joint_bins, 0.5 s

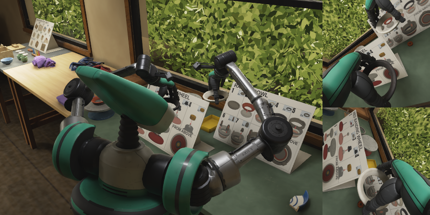R joints 116 40 -70 90 -93 82 -159, 575 -100 1127, 3 2 -100, 86 51 3, 96, tips 15 -13 123, 21 106 124, 4 105 126, -13 103 122, -28 100 104. L joints 121 38 -67 117 84 -100 65, 435 47 1124, 1 1 -100, -98 22 -1, 96, tips 15 17 121, 21 -108 123, 4 -107 125, -12 -105 122, -27 -98 106. Torso joints 177. Base. Camera -610 -508 1713, 78 44 -45, 46 -88 -6

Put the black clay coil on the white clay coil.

128 129 128 128 128 128 128 234 128 128 128 128 128 128 128 128 128 128 128 128 128 128 128 128 127 128 128 128 128 128 250 128 128 128 128 128 128 128 128 128 128 128 128 128 128 128 128 154 237 126
